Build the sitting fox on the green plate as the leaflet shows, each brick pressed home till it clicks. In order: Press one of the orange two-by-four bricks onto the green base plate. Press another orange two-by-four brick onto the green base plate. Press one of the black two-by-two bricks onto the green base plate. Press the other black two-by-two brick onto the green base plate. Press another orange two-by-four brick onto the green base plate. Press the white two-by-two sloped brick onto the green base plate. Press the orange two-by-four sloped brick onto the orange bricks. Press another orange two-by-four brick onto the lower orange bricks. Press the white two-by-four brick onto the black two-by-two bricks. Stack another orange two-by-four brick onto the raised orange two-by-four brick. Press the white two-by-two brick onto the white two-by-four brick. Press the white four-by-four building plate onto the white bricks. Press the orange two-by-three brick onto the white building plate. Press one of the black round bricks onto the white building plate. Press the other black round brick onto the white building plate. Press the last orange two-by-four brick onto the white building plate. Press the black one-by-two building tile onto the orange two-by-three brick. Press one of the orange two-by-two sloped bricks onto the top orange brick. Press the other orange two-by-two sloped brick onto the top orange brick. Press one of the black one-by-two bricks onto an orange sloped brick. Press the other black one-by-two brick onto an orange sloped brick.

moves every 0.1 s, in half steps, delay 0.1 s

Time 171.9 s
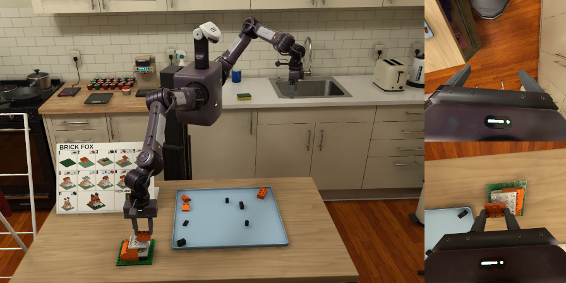C526 R436722521500600500400500496040e448624598 L600661714500600500530500595110e551588775

R500500502
R500502500
R500504500
R500506502
R500508504
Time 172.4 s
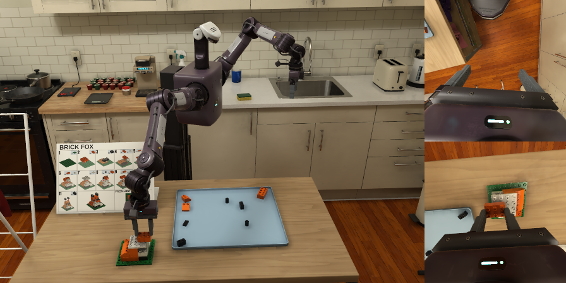C526 R436723521500600500400500496040e448625597 L600661714500600500530500595110e551588775

R498506504
R498508504
R498514504500498500500
R498518504
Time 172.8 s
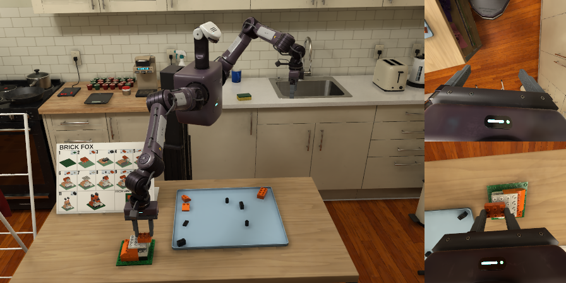C526 R436723521500600500400500495040e448626597 L600661715500600500530500595110e551588775

R498522504
R498526504
R498530504
hold
